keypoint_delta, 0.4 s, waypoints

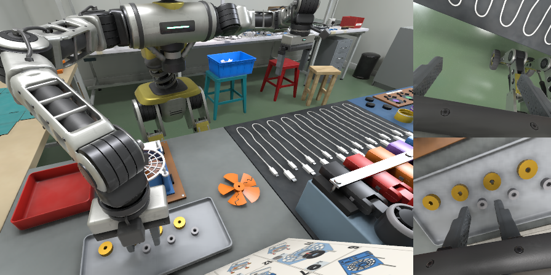R -118 383 184, 0 100 0, 97 0 26, 36. L 318 251 763, 0 100 0, -88 0 -47, 110. Base. Camera 1223, 0 60 80, 100 0 0

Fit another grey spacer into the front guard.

R500522500 L499501500 B499500500
